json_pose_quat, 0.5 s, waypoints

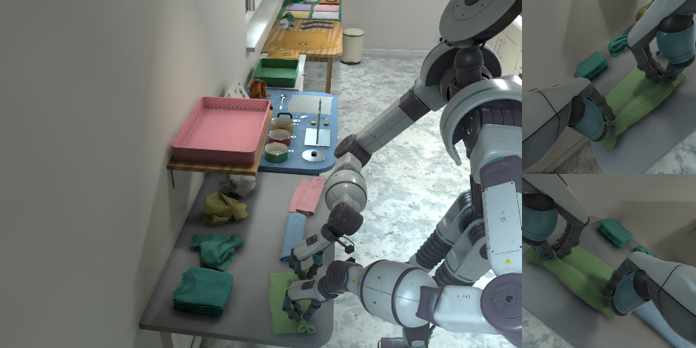R 478 222 780, 0 0 -100, 99 16 0, 1, tips 21 47 152, 30 68 155, 6 69 154. L 478 384 778, 0 1 -100, -98 18 0, 3, tips 22 -46 153, 30 -69 155, 6 -70 153. Base. Camera 456 1285 1892, 13 -82 -56, -99 -15 -1
{"right": {"position": [0.478, 0.222, 0.780], "rotation": [0.001, 0.647, 0.762, -0.001], "gripper": 0.001, "thumb": [0.021, 0.047, 0.152], "index": [0.030, 0.068, 0.155], "middle": [0.006, 0.069, 0.154]}, "left": {"position": [0.478, 0.384, 0.778], "rotation": [0.003, -0.640, 0.769, 0.001], "gripper": 0.003, "thumb": [0.022, -0.046, 0.153], "index": [0.030, -0.069, 0.155], "middle": [0.006, -0.070, 0.153]}, "base": [0.000, 0.000, 0.000]}

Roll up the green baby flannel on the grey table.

{"right": {"gripper": 0.033, "thumb": [0.021, 0.031, 0.153], "index": [0.030, 0.085, 0.154], "middle": [0.006, 0.085, 0.154]}, "left": {"gripper": 0.033, "thumb": [0.021, -0.031, 0.153], "index": [0.030, -0.085, 0.154], "middle": [0.006, -0.085, 0.155]}}
